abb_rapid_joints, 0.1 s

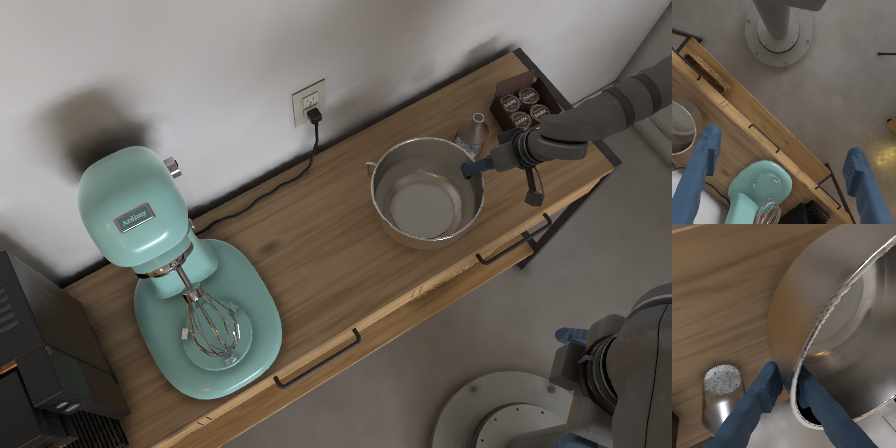R joints 97 84 -114 130 -146 70 -99, 470 -396 139, 48 -3 -88, 61 73 30, 5. L joints 143 30 -87 96 -94 142 -158, 325 102 606, 0 0 -100, 0 100 0, 124. Camera 513 258 1255, 14 -36 -92, -93 -38 1
T_ROB_R: MoveAbsJ [96.6,83.7,-114.5,129.5,-145.9,69.9,-98.9], vmax, fine, tool0;
T_ROB_R: g_MoveTo 4.7;
T_ROB_L: MoveAbsJ [142.8,29.6,-87.2,96.2,-94.1,142.3,-157.9], vmax, fine, tool0;
T_ROB_L: g_MoveTo 124.0;

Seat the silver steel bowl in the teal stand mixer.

T_ROB_R: MoveAbsJ [98.0,82.3,-112.1,128.9,-141.7,68.1,-102.6], vmax, fine, tool0;
T_ROB_R: g_MoveTo 0.0;
T_ROB_L: MoveAbsJ [142.8,29.7,-87.2,96.3,-94.1,142.3,-157.9], vmax, fine, tool0;
